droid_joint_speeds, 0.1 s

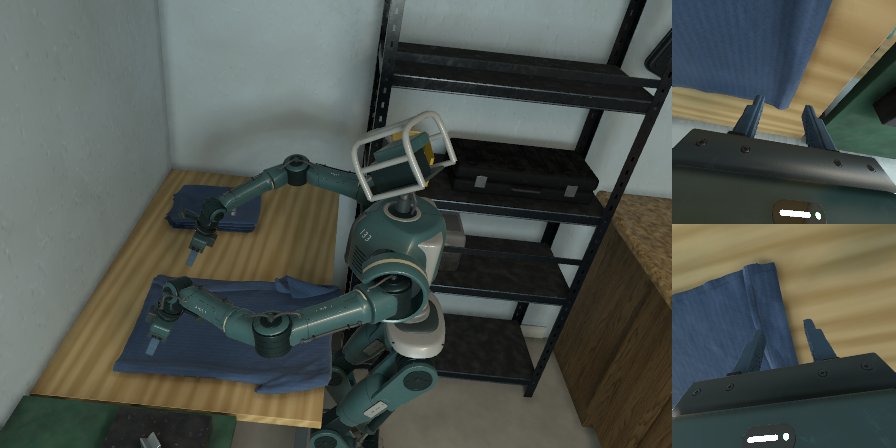R joints 93 22 -110 64 85 -60 -133, 655 -159 901, 36 -1 -93, -1 -100 1, 53. L joints 84 33 -92 67 74 -66 -141, 655 228 905, 38 0 -93, -1 100 0, 52. Torso joints 386. Base. Camera 220 1252 2025, -1 -83 -55, -99 -5 9

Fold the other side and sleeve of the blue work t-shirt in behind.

[-0.01, 0.01, 0.00, 0.00, 0.01, 0.01, -0.02, 0.52, 0.01, -0.02, 0.00, -0.01, -0.01, -0.01, 0.01, 0.52, 0.000, 0.049, 0.001, 0.00]
